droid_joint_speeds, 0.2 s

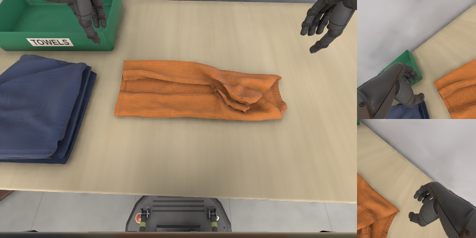R joints 113 72 -83 122 74 -81 53, 481 -299 154, 0 0 -100, 100 -4 0, 39, tips 15 20 124, 21 74 125, 4 74 125, -13 75 122, -28 76 110. L joints 128 51 -104 118 75 -75 71, 511 187 151, 0 0 -100, -100 -2 0, 39, tips 15 -20 124, 21 -74 125, 4 -74 125, -13 -75 122, -27 -76 110. Torso joints 174. Base. Head 0 54. Camera 149 0 432, 43 0 -90, 0 -100 0

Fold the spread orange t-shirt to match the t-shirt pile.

[-0.01, 0.00, 0.01, 0.00, 0.00, 0.00, 0.00, 0.59, 0.000, 0.000, 0.000, 0.000, 0.000, 0.000, 0.000, 0.000, 0.000, 0.000, 0.000, 0.000, 0.000, 0.000, 0.000, 0.00, 0.00, 0.00, 0.00, 0.00, 0.00, 0.00, 0.59, 0.000, 0.000, 0.000, 0.000, 0.000, 0.000, 0.000, 0.000, 0.000, 0.000, 0.000, 0.000, 0.000, 0.000, 0.000, 0.000, 0.000, 0.000, 0.00, 0.00, 0.00]
